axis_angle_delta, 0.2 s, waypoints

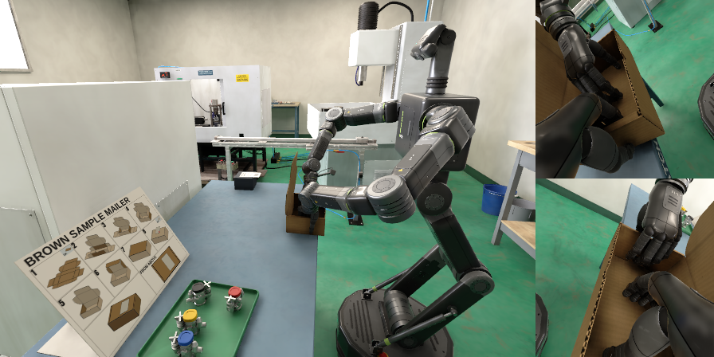R 406 -10 820, -16 5 -99, 22 97 1, 78, tips 15 0 125, 21 93 126, 4 93 125, -13 93 121, -27 94 107. L 408 134 828, 0 0 -100, -12 99 0, 7, tips 12 -36 123, 21 -56 125, 4 -59 124, -12 -62 120, -27 -64 109. Base. Camera 385 1134 1409, 18 -92 -34, -98 -19 -2

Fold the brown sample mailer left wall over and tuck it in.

right position: -0.6 -0.8 0.0; rotation: -0.29 -0.64 -0.72 7.0; gripper: 7.4; thumb: 0.0 0.2 0.0; index: 0.0 -0.1 0.0; middle: 0.0 -0.1 0.0; ring: 0.0 -0.1 0.0; little: 0.0 -0.2 0.1
left position: 0.1 -0.1 0.5; rotation: -0.03 0.11 -0.99 0.5; gripper: 0.6; thumb: 0.0 0.0 0.0; index: 0.1 0.1 -0.1; middle: 0.0 0.1 -0.1; ring: 0.0 -0.2 0.0; little: 0.0 -0.1 0.0
base: 0.0 0.0 0.0
